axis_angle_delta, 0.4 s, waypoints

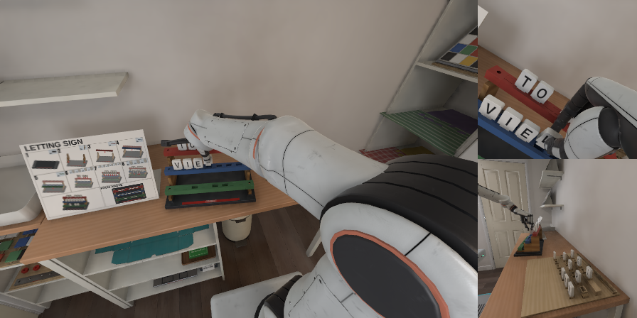R 604 124 191, 17 -2 -99, 98 -13 17, 0, tips 22 51 177, 23 80 179, 9 63 92, -14 60 81, -31 59 74. Base. Camera 22 137 677, 73 -18 -66, -23 -97 0

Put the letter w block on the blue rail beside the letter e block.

position: 0.1 -0.2 -0.1; gripper: 0.0; thumb: 0.1 0.7 -0.2; index: 0.1 -0.7 -0.2; middle: 0.0 0.0 0.0; ring: 0.0 0.0 0.0; little: 0.1 0.0 0.0
base: 0.0 0.0 0.0
